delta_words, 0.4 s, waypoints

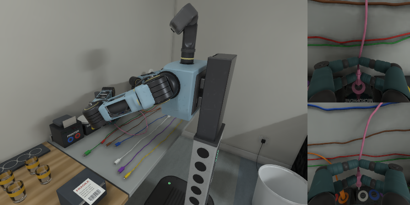R -106 520 1029, 5 100 -5, -64 0 -77, 0, tips 19 -6 109, 19 6 109, -19 11 107, -19 -11 107. L -260 547 888, 1 100 -1, -53 0 -85, 0, tips 19 6 109, 19 -7 109, -19 -11 107, -19 11 107. Base. Camera 566, 1 40 92, 100 -2 0

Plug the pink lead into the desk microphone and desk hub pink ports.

R right 0 tipaway 0t500507495i500490493m500493496r500507496 L left 4 away 4t500491493i500515488m500513491r500488491 B500500500
